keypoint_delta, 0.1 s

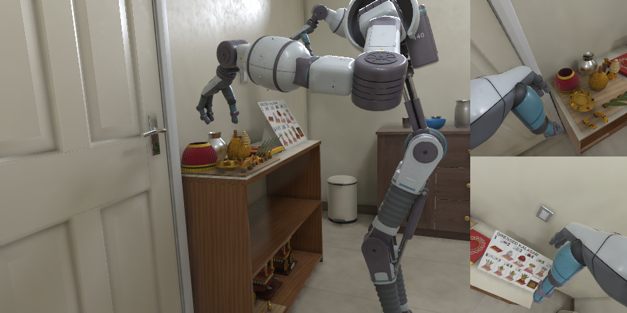R 383 -216 2115, 0 100 0, -88 0 48, 119, tips 21 -14 152, 30 130 154, 6 130 155. L -53 67 1265, 11 96 26, 82 5 -56, 86, tips 22 -4 153, 30 -111 154, 6 -111 154. Base. Camera 1119, -1 16 99, 100 6 0

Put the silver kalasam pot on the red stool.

R500500500500500500500500500t500500500i500500500m500500500 L494510524500498508510496507t500500500i500500500m500500500 B500500500
